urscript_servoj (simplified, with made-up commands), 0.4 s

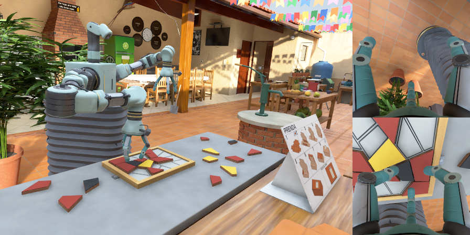R joints 71 78 -76 131 -138 117 -6, 333 -392 62, -3 -11 -99, -95 -32 6, 58, tips 0 -37 147, 32 19 147, -32 18 147. L joints 117 58 -93 119 -111 124 -56, 390 280 253, 0 -1 -100, 26 -97 1, 142, tips 0 82 147, 71 -41 147, -71 -41 147. Torso joints 306. Base. Camera 556 -1317 454, -5 97 -23, 100 7 6
right: servoj([1.2450, 1.3552, -1.3204, 2.2818, -2.4066, 2.0500, -0.0989])
right: rq_move(151)
right: set_thumb([0.000, -0.037, 0.147])
right: set_index([0.032, 0.019, 0.147])
right: set_middle([-0.032, 0.018, 0.147])
left: servoj([2.0432, 1.0095, -1.6210, 2.0728, -1.9392, 2.1724, -0.9733])
left: rq_move(0)
left: set_thumb([0.000, 0.082, 0.147])
left: set_index([0.071, -0.041, 0.147])
left: set_middle([-0.071, -0.041, 0.147])
set_torso([0.306])
set_base([0.000, 0.000, 0.0000])

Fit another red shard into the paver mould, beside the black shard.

right: servoj([1.1526, 1.7341, -1.3254, 2.1057, -2.1746, 1.7094, -0.2182])
right: rq_move(152)
right: set_index([0.031, 0.018, 0.147])
left: servoj([2.0425, 1.0079, -1.6223, 2.0705, -1.9403, 2.1724, -0.9744])
set_base([0.000, 0.000, -0.0001])
